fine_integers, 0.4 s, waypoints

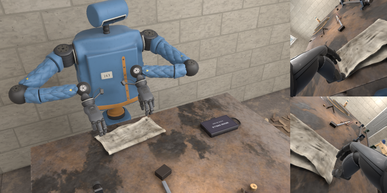R 416 -178 78, 1 0 -100, 99 14 1, 42, tips 16 18 123, 26 76 125, 6 76 125, -13 40 67. L 357 90 76, 0 0 -100, -99 -14 0, 42, tips 17 -17 124, 26 -76 125, 6 -76 125, -13 -40 67. Camera 1427 -300 873, -80 29 -53, 37 93 -5
41586,-17820,7799,20593,23646,89,4194,1631,1788,12327,2621,7627,12490,560,7638,12496,-1312,4042,6667,35703,9012,7635,-23672,20595,-22,4234,1698,-1738,12365,2619,-7610,12478,560,-7634,12497,-1311,-4029,6652

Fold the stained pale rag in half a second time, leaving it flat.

42217,-14946,7685,19294,24734,-92,3322,1731,2238,12327,2621,7377,12440,560,7388,12396,-1324,4064,6670,35935,9297,7474,-21994,22362,-309,3273,1697,-2288,12315,2619,-7360,12478,560,-7334,12447,-1333,-4027,6663
